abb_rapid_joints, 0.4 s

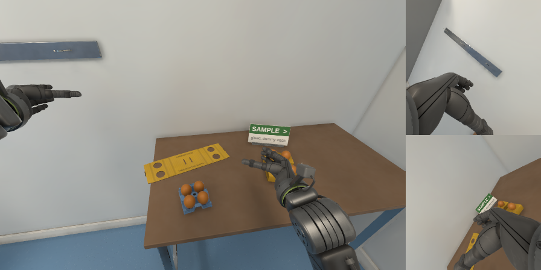R joints 13 17 -19 144 1 -73 116, 488 -97 261, 65 76 -10, 73 -65 -21, 81, tips 13 -10 103, 18 89 104, 3 90 105, -11 90 102, -24 88 86. L joints 34 100 -9 139 42 -70 158, 476 361 425, 92 -31 -24, -31 -95 4, 81, tips 13 10 103, 18 -89 104, 3 -89 105, -11 -90 102, -24 -88 86. Torso joints 733. Base. Camera 138 8 570, 81 8 -58, 10 -100 0
T_ROB_R: MoveAbsJ [13.0,16.6,-18.9,143.8,1.1,-73.5,116.0], vmax, fine, tool0;
T_ROB_R: g_MoveTo 80.6;
T_ROB_R: Set_thumb [12.5,-10.3,103.3];
T_ROB_R: Set_index [17.8,89.0,104.3];
T_ROB_R: Set_middle [3.3,89.6,105.3];
T_ROB_R: Set_ring [-10.6,89.9,102.2];
T_ROB_R: Set_little [-23.6,87.8,85.8];
T_ROB_L: MoveAbsJ [33.8,99.6,-9.0,138.5,42.1,-70.1,157.7], vmax, fine, tool0;
T_ROB_L: g_MoveTo 80.6;
T_ROB_L: Set_thumb [12.6,10.3,103.3];
T_ROB_L: Set_index [17.8,-89.0,104.3];
T_ROB_L: Set_middle [3.3,-89.5,105.3];
T_ROB_L: Set_ring [-10.6,-90.1,102.1];
T_ROB_L: Set_little [-23.7,-87.9,85.7];
Set_torso [732.9];
Set_base [0.0,0.0,0.0];

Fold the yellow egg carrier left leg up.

T_ROB_R: MoveAbsJ [13.0,16.6,-19.0,143.8,1.0,-73.5,116.0], vmax, fine, tool0;
T_ROB_L: MoveAbsJ [34.0,99.7,-9.2,138.5,42.1,-70.0,157.7], vmax, fine, tool0;
Set_base [49.8,-85.7,9.4];
